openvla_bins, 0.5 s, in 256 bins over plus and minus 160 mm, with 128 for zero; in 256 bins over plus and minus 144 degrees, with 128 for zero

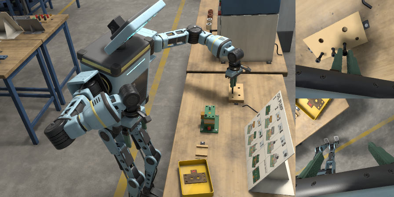R -46 155 1285, 11 80 59, -52 55 -65, 110. L 529 -84 1895, 9 79 60, -76 45 -47, 12. Base. Camera 1196, -11 -80 -59

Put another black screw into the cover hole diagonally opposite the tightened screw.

128 128 128 128 128 128 255 89 126 70 125 106 111 0 128 128 128
